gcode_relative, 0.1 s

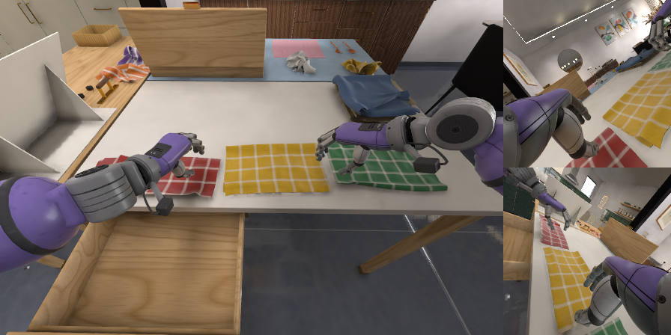R 492 -196 897, 8 16 -98, 65 74 18, 46, tips 15 17 125, 21 77 126, 4 78 126, -13 78 122. L 509 144 884, 45 -16 -88, -83 29 -48, 43, tips 14 -18 124, 21 -76 125, 4 -76 125, -13 -76 121. Base. Head 0 50. Camera 180 0 1251, 64 0 -77, 0 -100 0

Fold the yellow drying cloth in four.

T1 G91 G1 X0.7 Y4.0 Z0.3 A-0.6 B0.2 C2.7 S46.2
T2 G91 G1 X5.8 Y-11.0 Z0.7 A1.1 B2.0 C-2.9 S42.6
